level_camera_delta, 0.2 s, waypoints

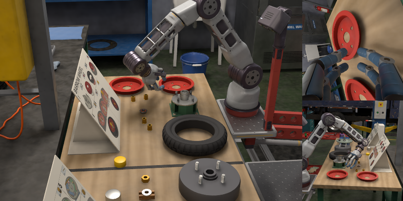R 31 798 1725, 42 66 63, -23 75 -63, 19, tips 18 -18 147, 18 18 147, -18 18 146, -18 -17 146. Base. Camera 866, 0 46 89, 100 1 0

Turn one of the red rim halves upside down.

R513504507505522510501i500500500m500500500r500500500 B500500500
